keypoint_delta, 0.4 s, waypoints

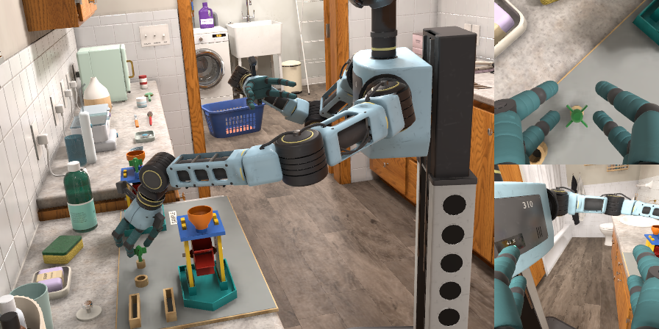R 45 336 1549, 40 7 -91, -92 7 -39, 112, tips 19 -66 131, 19 66 131, -19 66 131, -19 -66 131. L -306 572 1155, -42 86 29, 56 0 83, 37, tips 19 27 131, 19 -27 131, -19 -27 131, -19 26 131. Camera 644, -2 33 94, 100 8 0

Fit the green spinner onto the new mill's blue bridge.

R501500500499500500499500500 L498507502480499471517498527t500489497i500516495m500516495r500484495
